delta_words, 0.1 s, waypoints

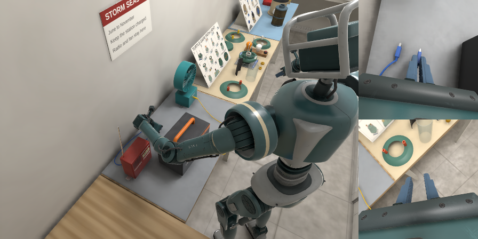R 574 820 1084, -27 82 51, 88 -1 47, 26. L -122 1014 855, 34 79 50, 84 -1 -55, 6. Base. Camera 1053, 0 74 67, 100 1 0

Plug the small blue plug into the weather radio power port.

R up 1 near 1 tipaway 0 L right 10 up 90 near 60 tipaway 5 ccw 14 tipright 13 close 6 B500500500
